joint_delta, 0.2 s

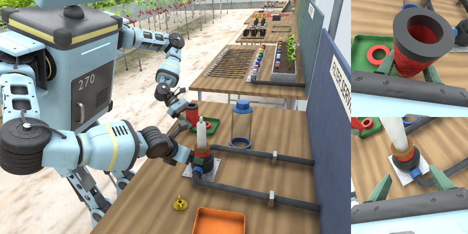R joints 91 46 -98 98 -86 27 -28, 521 -103 112, 26 68 -69, 94 -35 2, 84. L joints 89 54 -124 126 -17 -62 -73, 435 209 65, 79 -19 -58, -24 -97 -1, 56. Torso joints 465. Base. Camera 764 -762 648, -35 81 -47, 93 36 -7

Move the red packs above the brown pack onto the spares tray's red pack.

R499500500500500500499500 L487502500489484506508490 B500500500
